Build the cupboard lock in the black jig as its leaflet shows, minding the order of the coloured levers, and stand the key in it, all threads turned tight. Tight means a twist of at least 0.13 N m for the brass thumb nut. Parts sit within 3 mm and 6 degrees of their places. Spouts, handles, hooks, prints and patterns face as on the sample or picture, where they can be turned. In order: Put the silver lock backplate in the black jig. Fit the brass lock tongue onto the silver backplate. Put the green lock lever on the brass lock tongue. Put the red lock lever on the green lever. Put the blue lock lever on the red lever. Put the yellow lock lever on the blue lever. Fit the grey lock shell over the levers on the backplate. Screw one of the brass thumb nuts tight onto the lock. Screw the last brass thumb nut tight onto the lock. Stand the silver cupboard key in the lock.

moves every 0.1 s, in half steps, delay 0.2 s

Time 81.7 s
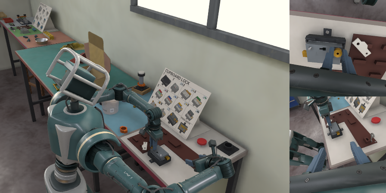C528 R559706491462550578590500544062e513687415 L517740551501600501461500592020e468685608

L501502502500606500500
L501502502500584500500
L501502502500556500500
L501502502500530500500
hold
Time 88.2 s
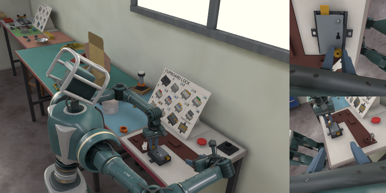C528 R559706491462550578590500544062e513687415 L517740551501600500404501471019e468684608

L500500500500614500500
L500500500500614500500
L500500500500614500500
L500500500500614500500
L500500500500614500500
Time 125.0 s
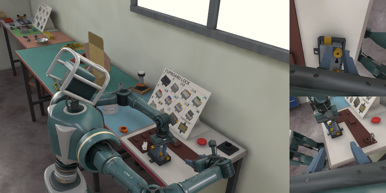C528 R559706491462550578590500544062e513687415 L527740537501600501416501445027e475684591

L500500500502386499500
L500500500502388499500
L500500500500386500500
L500500500500386500500
L500500500500388500500
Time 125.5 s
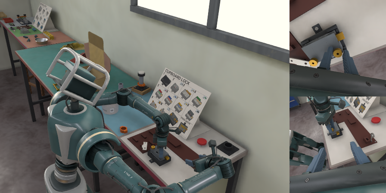C528 R559706491462550578590500544062e513687415 L527740537501600501505501400027e475683591

L500500500500386500500
L498500501500386500500
L498500501500386500500
L500500500500388500500
L500500500500394500500
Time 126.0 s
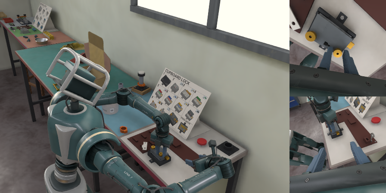C528 R559706491462550578590500544062e513687415 L527740537501600501589500455027e475682591

L500500500500414500500
L500500500500442500491
L500500500500470500500
hold
hold
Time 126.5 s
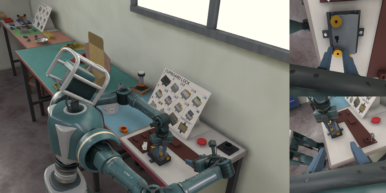C528 R559706491462550578590500544062e513687415 L527740537501600501593499536022e475682591

L500500500500504500500
L500500500500520500500
L500500500500540500500
L500500500500572500500
L500500500500598500500
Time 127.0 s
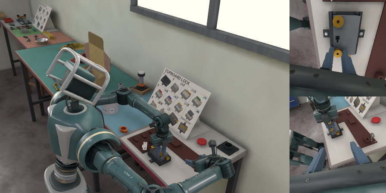C528 R559706491462550578590500544062e513687415 L527740537501600501594499535020e475682591

L500500500500610500500
L500500500501614502500
L500500500501614502500
L500500500500612500500
L500500500498614501500
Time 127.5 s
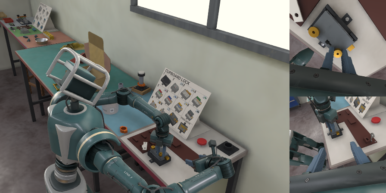C528 R559706491462550578590500544062e513687415 L527740537501600501588500452020e475682591

L500500500498614501500
L500500500500614500500
L500500500500614500500
L500500500500616500500
L498500501500614500500
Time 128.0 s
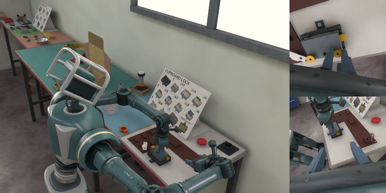C528 R559706491462550578590500544062e513687415 L527740537501600501504501400020e475683591

L498500501500614500500
L500502500500612500500
L500502500500614500500
L501502502498614501500
L501502502498612501500
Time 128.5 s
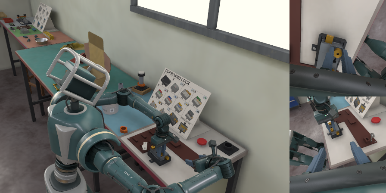C528 R559706491462550578590500544062e513687415 L527740536501600501415501447020e475683591

L501502502500614500500
L500502500500614500500
L500502500500614500500
L500502500500614500500
L500502500500614500500
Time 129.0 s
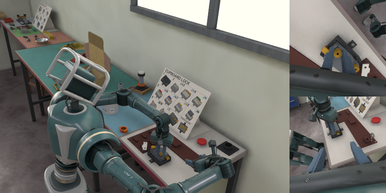C528 R559706491462550578590500544062e513687415 L527740537501600501412500547020e475683591

L500502500500614500500
L500502500500614500500
L500502500500612500500
L500502500498608501500
L500502500498584501500
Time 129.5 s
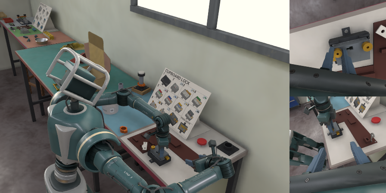C528 R559706491462550578590500544062e513687415 L527740537501600501496499600020e475683591

L500502500500556500500
L499502498500530500500
hold
hold
L499502498500498500507
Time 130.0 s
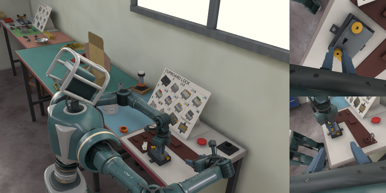C528 R559706491462550578590500544062e513687415 L527741537500600501559499581020e475684591

hold
hold
L500500500500500500500
L500498500500498500500
L500498500500480500500
L502500499500458500500
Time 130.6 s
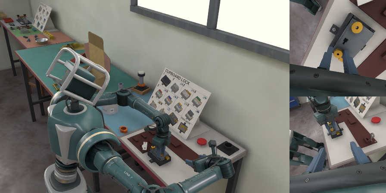C528 R559706491462550578590500544062e513687415 L527741537500600501559499580027e475684591

L500500500500428500500
L500500500500402500500
L501500502500388500500
L501500502500384500500
L500500500500384500500
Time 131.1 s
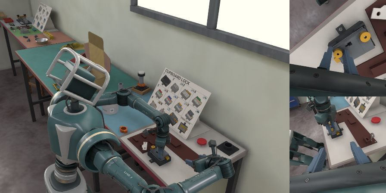C528 R559706491462550578590500544062e513687415 L527741537500600501514499599027e475683591

L500500500500384500500
L500500500500384500500
L500500500500382500500e502508499
L500500500500384500500
L500500500500384500500
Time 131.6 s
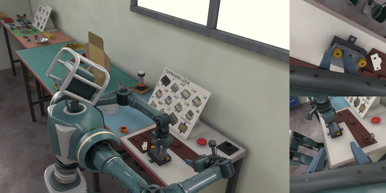C528 R559706491462550578590500544062e513687415 L527741537501600500420500560027e475683591

L500500500500384500500
L500500500500382500500
L500500500500384500500
L500500500500384500500
L500500500501382502500
